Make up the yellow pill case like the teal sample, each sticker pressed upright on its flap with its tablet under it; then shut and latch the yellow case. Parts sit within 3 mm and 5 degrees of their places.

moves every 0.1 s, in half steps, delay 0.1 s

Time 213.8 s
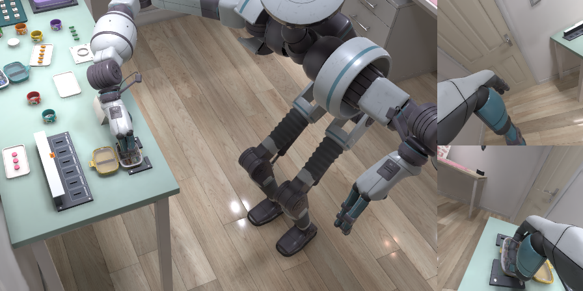C548 R444813519519597485517482403000t524549633i528566635m509555586e436755664 L595746423500600500578499563119t521514652i530370654m506370654e701765456

R500500500500516500500
R502500501500516500500
R502498501500514500500
R502500501500514500500
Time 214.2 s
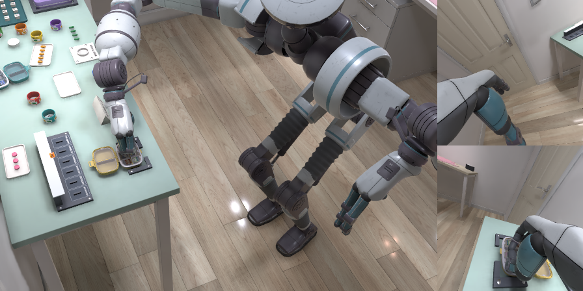C548 R444813519517597483506482402000t524549633i528566635m509555586e437754666 L595746423500600500578499563119t521514652i530370654m506370654e701765456

R502500501500514500500
R502502501498514499500
R502502501500510500500
R502500501500506500500
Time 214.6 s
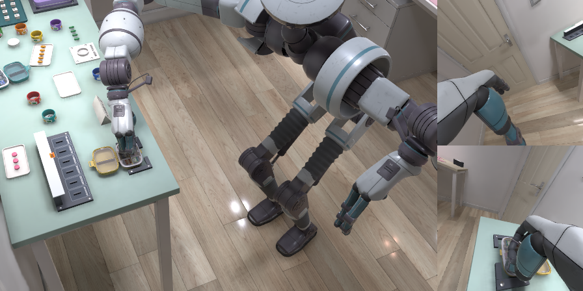C548 R444813519516597481497482402000t524549633i528566635m509555586e438753668 L595746423500600500578499563119t521514652i530370654m506370654e701765456

hold
hold
hold
hold
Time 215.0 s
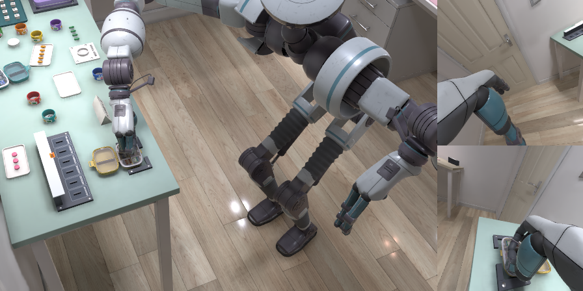C548 R444813519515597481495482402000t524549633i528566635m509555586e438753668 L595746423500600500578499563119t521514652i530370654m506370654e701765456

hold
R500504500
R499506502
hold
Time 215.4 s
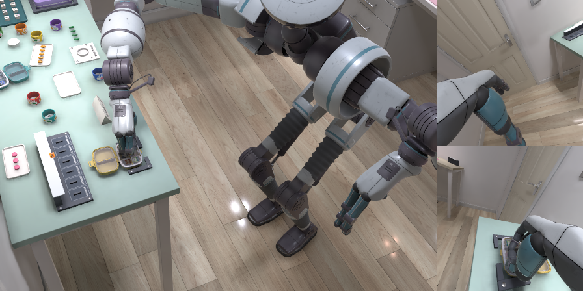C548 R444813519515597481495482402000t524549633i528566635m509555586e438754668 L595746423500600500578499563119t521514652i530370654m506370654e701765456

R500502500
hold
hold
hold
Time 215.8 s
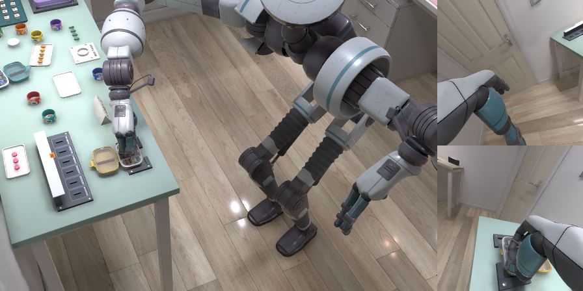C548 R444814519515597481495482402000t524549633i528566635m509555586e438754668 L595746423500600500578499563119t521514652i530370654m506370654e701765456

R506500491t500502499i500498499
R512498485t500498500i499502500m500499503e493494488
R513498481t500495500i499507500m500499506
R510498484t500494500i499508500m500500503
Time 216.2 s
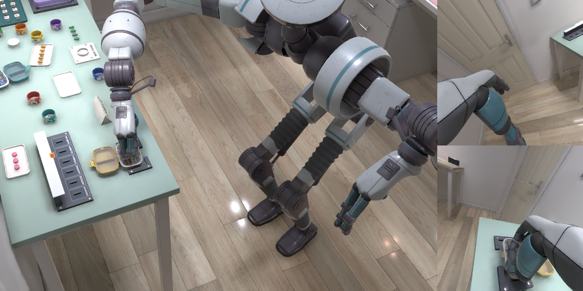C548 R446813517515597481495482402000t524547633i527568635m509554588e436753666 L595746423501600500578499563119t521514652i530370654m506370654e701765456

R507500489m500500503
R503498497m500500503
hold
hold
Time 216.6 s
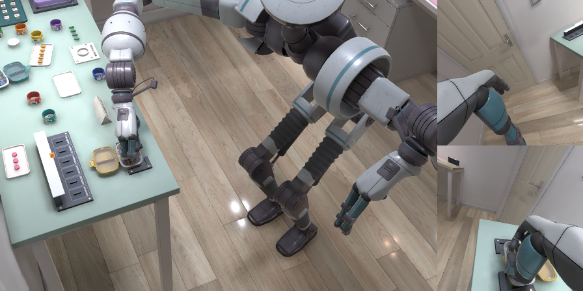C548 R447813515515597481495482402000t524543633i527574635m509554593e436753664 L595746423500600500578499563119t521514652i530370654m506370654e701765456

hold
R500500500500496500500
R499500502500492500500
R498500501500488500500
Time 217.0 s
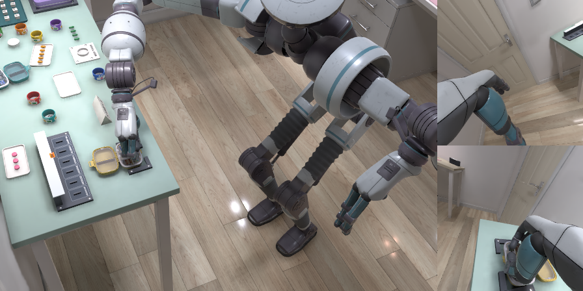C548 R447813515516597482498482402000t524543633i527574635m509554593e436753664 L595746423500600500578499563119t521514652i530370654m506370654e701765456

R498500501500486500500
R500500500500486500500
R500500500500486500500
R499500502500486500500
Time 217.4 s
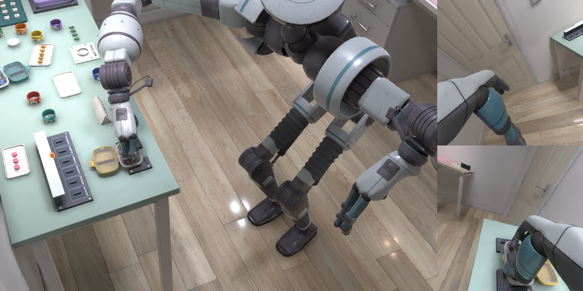C548 R447813516517597483507482402000t524543633i527574635m509554593e435754663 L595746423500600500578499563119t521514652i530370654m506370654e701765456

R499500502500486500500
R499500502500486500500
R500500500500486500500
R500500500500484500500
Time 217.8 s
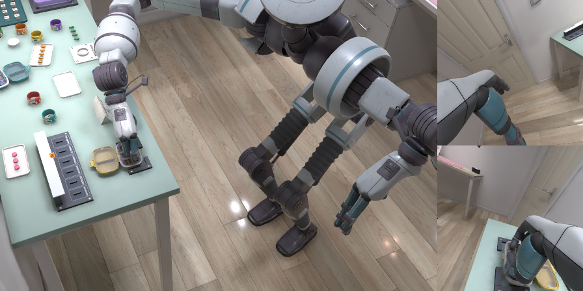C548 R447813516519597485517481403000t524543633i527574635m509554593e435755662 L595746423500600500578499563119t521514652i530370654m506370654e701765456

R500500500500484500500e495500488
R498498501500486500500
R498498501500486500500
R499500502500486500500
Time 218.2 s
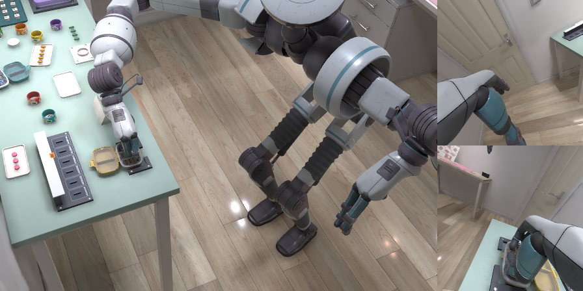C548 R447813516520597486527481406000t524543633i527574635m509554593e434756660 L595746423500600500578499563119t521514652i530370654m506370654e701765456

R500502500501486498500
R500500500501486498500
R499500502502484501500
R498500501502486501500
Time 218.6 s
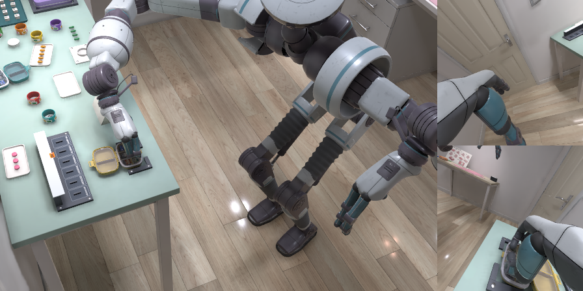C548 R447813517522597489537481409000t524543633i527574635m509554593e433757657 L595746423500600500578499563119t521514652i530370654m506370654e701765456

R500500500500486500500
R498500499500486500500
R498500501500486500500
R499500502500486500500
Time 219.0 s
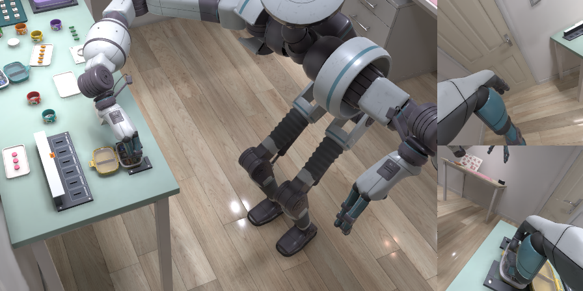C548 R446813517523597491546481413000t524543633i527574635m509554593e432758654 L595746423500600500578499563119t521514652i530370654m506370654e701765456

R499500502500486500500e494500482
R499500502500486500500
R499500502500486500500
R499500502500486500500
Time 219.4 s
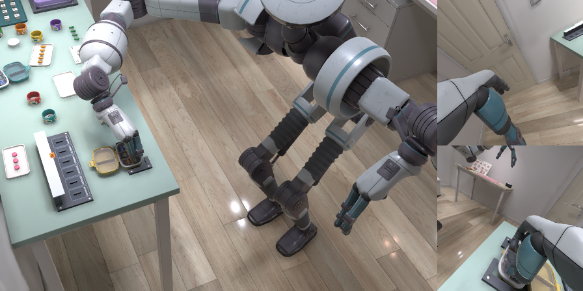C548 R446813518523597493554481418000t524543633i527574635m509554593e431759651 L595746423500600500578499563119t521514652i530370654m506370654e701765456

R499500502502486501500
R501500504502484501500
R501500504500484500500
R501500502500486500500
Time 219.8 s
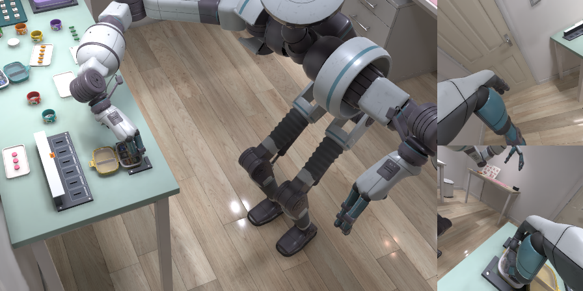C548 R446813518524597496563481424000t524543633i527574635m509554593e431760648 L595746423500600500578499563119t521514652i530370654m506370654e701765456

R501500502500488500500
R501500502500490500500
R499502502502492501500
hold
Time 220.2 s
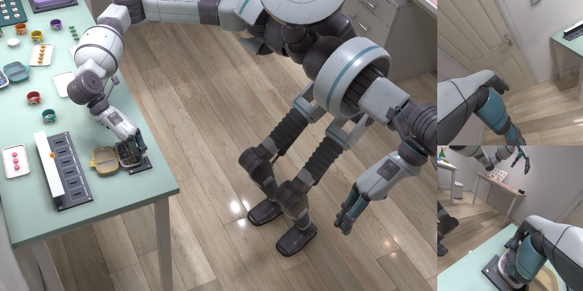C548 R447813519524597498568481429000t524543633i527574635m509554593e430760646 L595746423500600500578499563119t521514652i530370654m506370654e701765456

hold
hold
hold
hold
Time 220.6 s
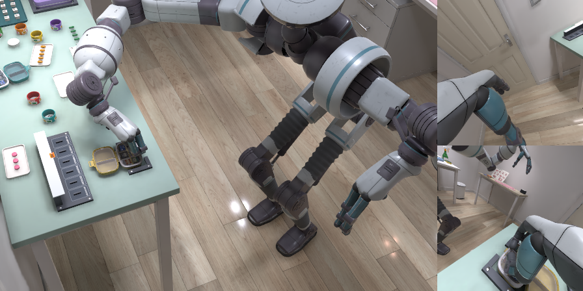C548 R447813519524597498569482430000t524543633i527574635m509554593e430760645 L595746423500600500578499563119t521514652i530370654m506370654e701765456

hold
hold
R501502498e499494502
R499504498
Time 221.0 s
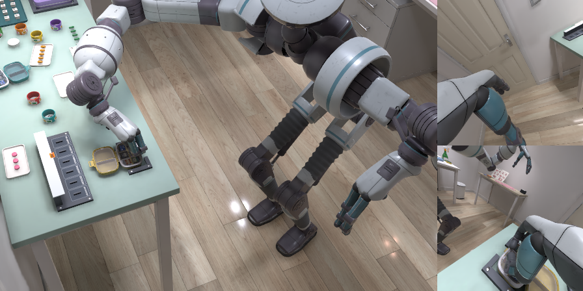C548 R447813519524597498569482430000t524543633i527574635m509554593e430760645 L595746423500600500578499563119t521514652i530370654m506370654e701765456

hold
R498502499
hold
R500500500
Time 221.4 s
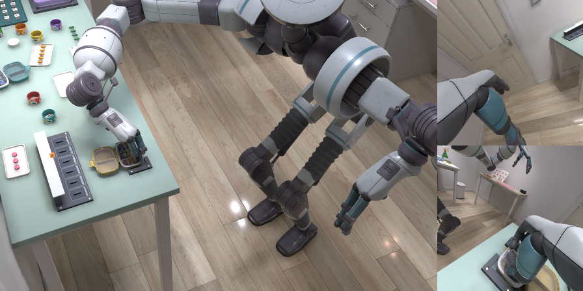C548 R446814519524597498569482430000t524543633i527574635m509554593e430760645 L595746423500600500578499563119t521514652i530370654m506370654e701765456

hold
hold
hold
Rm500499500
hold
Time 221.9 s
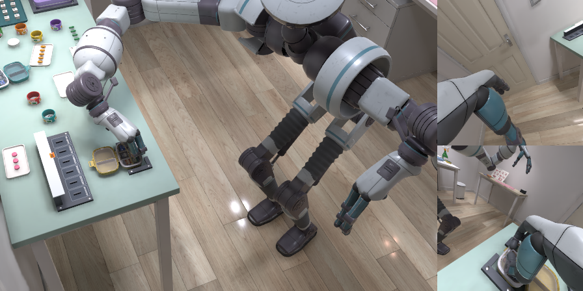C548 R446814519524597498569482430000t524543633i527574635m509554593e430760645 L595746423500600500578499563119t521514652i530370654m506370654e701765456

hold
Rm500499500
Rm500499500
Rm500499500
Rm500499500
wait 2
R500500500500504500500m499497504
R500500500500506500500
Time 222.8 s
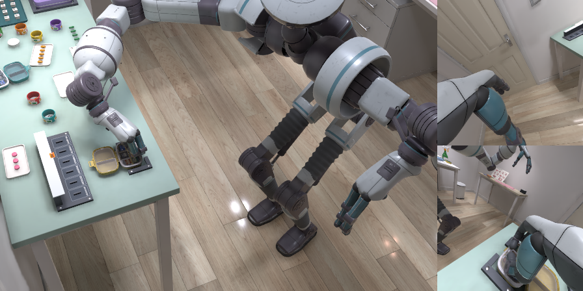C548 R446814519524597498568482429000t524543633i527574635m509551594e430760645 L595746423500600500578499563119t521514652i530370654m506370654e701765456

R499500502500508500500m499497504
R500500500498508499500m500498505
R498500499498508499500m500498505
R499500502500508500500m500498505
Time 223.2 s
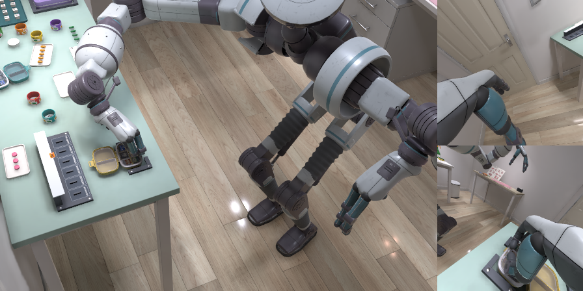C548 R446814519524597496564482425000t524543633i527574635m508547601e430760648 L595746423500600500578499563119t521514652i530370654m506370654e701765456

R499500502500508500500m500498505
R500500500500508500500m500498505
R500500500500508500500m500499505
R500500500500508500500m500499505
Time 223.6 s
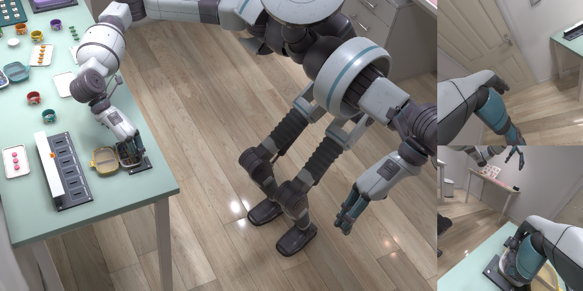C548 R446814519523597495560482422000t524543633i527574635m508545607e431759650 L595746423500600500578499563119t521514652i530370654m506370654e701765456

R499500502500508500500m500499505
R499500502500508500500m500499505
R500500500500508500500m500499505
R500502500500506500500m500500506
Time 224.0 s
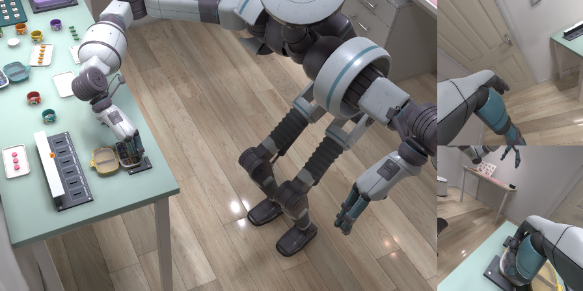C548 R446813519523597494555482419000t524543633i527574635m508544614e432759652 L595746423500600500578499563119t521514652i530370654m506370654e701765456

R500502500500506500500m500500505
hold
R500500500498504499500
hold
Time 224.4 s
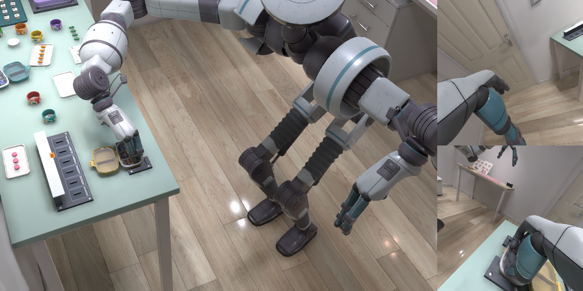C548 R446814519523597493553482417000t524543633i527574635m508544618e432759653 L595746423500600500578499563119t521514652i530370654m506370654e701765456

hold
hold
hold
hold
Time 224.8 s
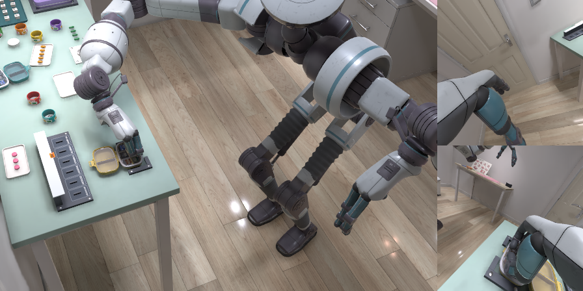C548 R446814519523597493552481417000t524543633i527574635m508544618e432759653 L595746423500600500578499563119t521514652i530370654m506370654e701765456

hold
hold
hold
hold
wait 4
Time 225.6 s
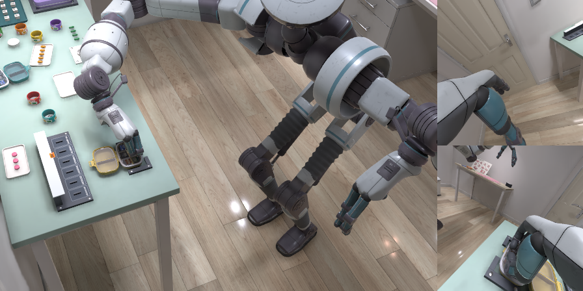C548 R446814519523597493552481417000t524543633i527574635m508544618e432759653 L595746423500600500578499563119t521514652i530370654m506370654e701765456

R500498500m500510474
hold
R500498500
Rm500504496
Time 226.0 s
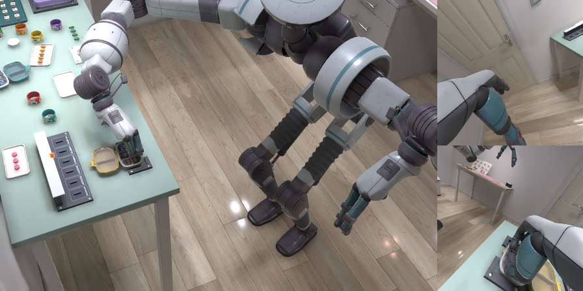C548 R446813519523597493552481417000t524543633i527574635m508553593e432759653 L595746423500600500578499563119t521514652i530370654m506370654e701765456

hold
hold
R499500502500504500500
R498500501500508500500
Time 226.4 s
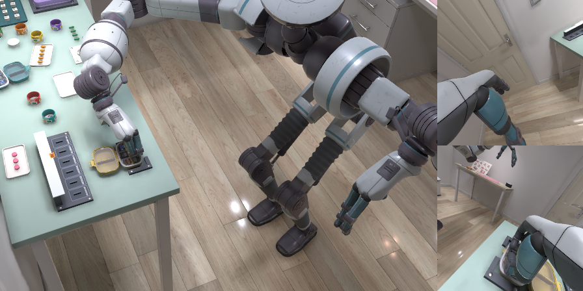C548 R446813519523597492551481416001t524543633i527574635m508554593e432759653 L595746423500600500578499563119t521514652i530370654m506370654e701765456

R499498502500512500500e503490511
R500498500500514500500
R499500502500516500500
R498500501500516500500
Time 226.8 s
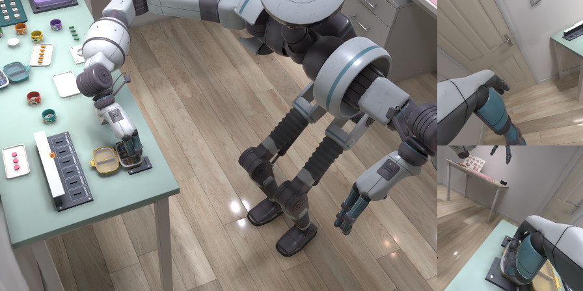C548 R446813519522597491543482412001t524543633i527574635m508554593e433757656 L595746423500600500578499563119t521514652i530370654m506370654e701765456

R498500501500516500500
R498500501500516500500
R499500502500516500500
R500500500498514499500
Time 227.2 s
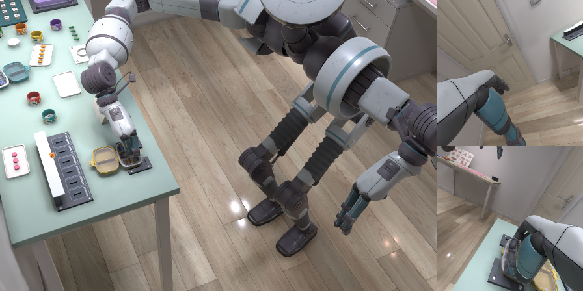C548 R445813519521597488533482407001t524543633i527574635m508554593e434756660 L595746423500600500578499563119t521514652i530370654m506370654e701765456

R500500500500514500500
R499500502500516500500
R499500502500516500500
R499500502500516500500
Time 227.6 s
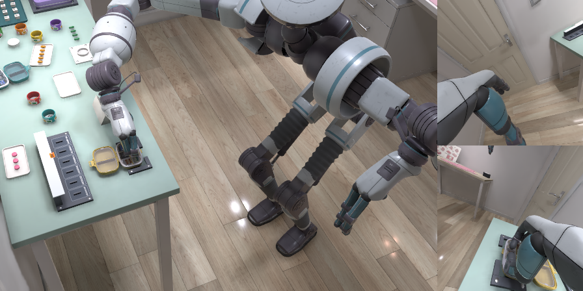C548 R445813519520597486523482404001t524543633i527574635m508554593e435756663 L595746423500600500578499563119t521514652i530370654m506370654e701765456

R500500500500514500500e503486511
R499500502500514500500
R498500501500516500500
R499502502500516500500
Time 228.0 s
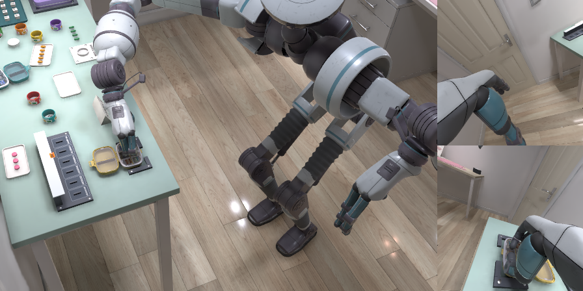C548 R445813519519597485514482403001t524543633i527574635m508554593e436754664 L595746423500600500578499563119t521514652i530370654m506370654e701765456

R499500502499516502500
R499500502499514502500
R500500500500514500500
R500500500500516500500
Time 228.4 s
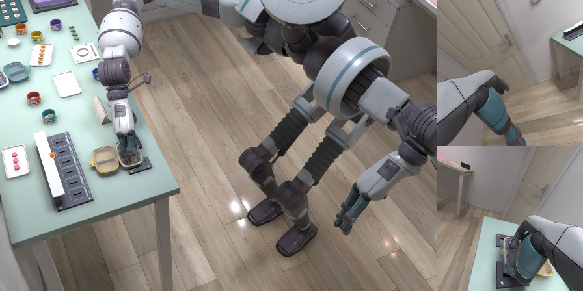C548 R445813519516597482502482402001t524543633i527574635m508554593e437753667 L595746423500600500578499563119t521514652i530370654m506370654e701765456

R499500502500516500500
R499500502500514500500
R498500501500514500500
R500500500500516500500
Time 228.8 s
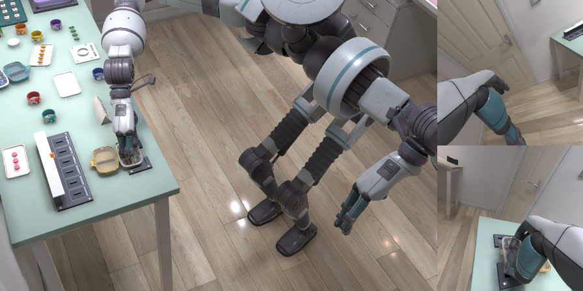C548 R444813520515597481493482402001t524543633i527574635m508554593e438752669 L595746423500600500578499563119t521514652i530370654m506370654e701765456

R502500501500516500500
R500500500500516500500
R499500502500514500500
R499500502500514500500
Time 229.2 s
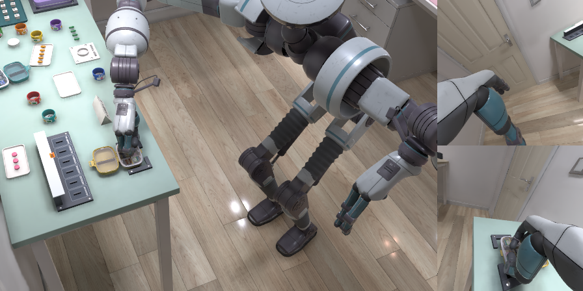C548 R444813520512597480481482404001t524543633i527574635m508554593e439752670 L595746423500600500578499563119t521514652i530370654m506370654e701765456

R500500500499516502500
R500500500499516502500
R500502500500514500500
R499500502500514500500e501496504
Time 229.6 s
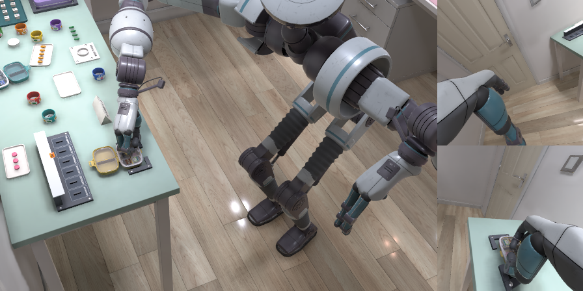C548 R444813520510597478471482406001t524543633i527574635m508554593e439753671 L595746423500600500578499563119t521514652i530370654m506370654e701765456

R499500502500516500500
R499500502500516500500
R500502500500512500500
hold
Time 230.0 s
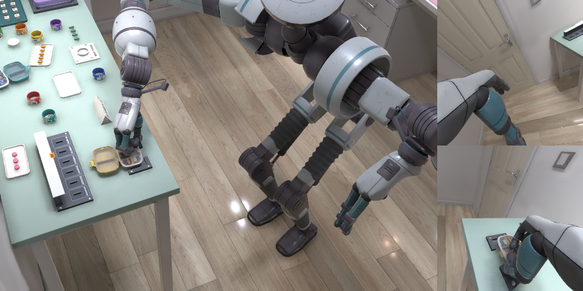C548 R444813520508597477461482410001t524543633i527574635m508554593e439753671 L595746423500600500578499563119t521514652i530370654m506370654e701765456

R500500500500502500500
hold
hold
hold
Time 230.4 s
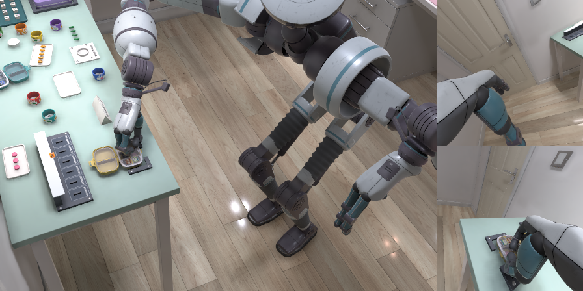C548 R444813520508597477460482410001t524543633i527574635m508554593e439753671 L595746423500600500578499563119t521514652i530370654m506370654e701765456

hold
R504500493500506500500
R510500486500512500500
R515500483500512500500
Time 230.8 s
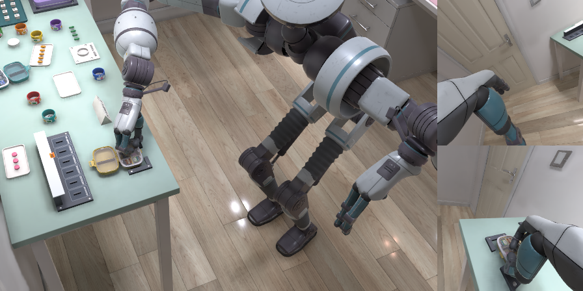C548 R445813519507597477457482412001t524543633i527574635m508554593e438754669 L595746423500600500578499563119t521514652i530370654m506370654e701765456

R514500485499510502500
R512500493
R511500499500500500500
R506500502500494500500
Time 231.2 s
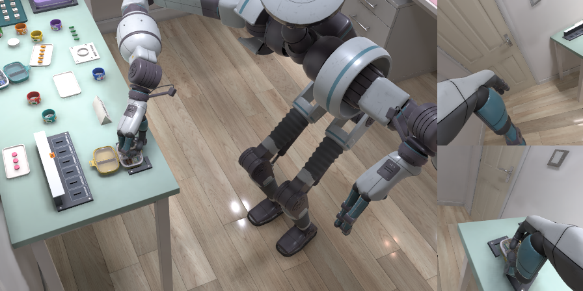C548 R447813517505597476453481414001t524543633i527574635m508554593e437756667 L595746423500600500578499563119t521514652i530370654m506370654e701765456

R501500504500488500500
R498500506500484500500
R498500508500482500500
R498500508500480500500
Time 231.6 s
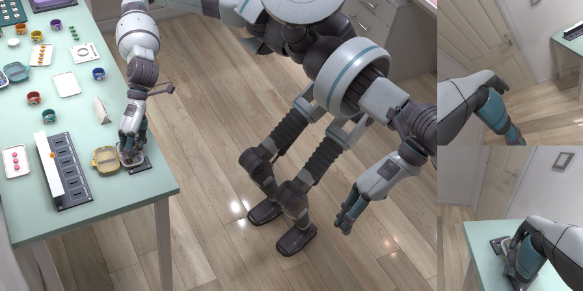C548 R448813518507597477462481409001t524543633i527574635m508554593e438754668 L595746423500600500578499563119t521514652i530370654m506370654e701765456

R496500507500480500500
R497500505500480500500
R497498503501480498500
R497500503501480498500e499486504
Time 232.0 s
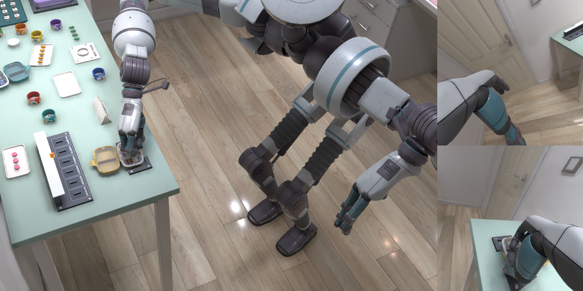C548 R447813519511597479476482405001t524543633i527574635m508554593e439753670 L595746423500600500578499563119t521514652i530370654m506370654e701765456

R497500503500480500500
R497500505500480500500
R497500503500478500500
R495500503500478500500
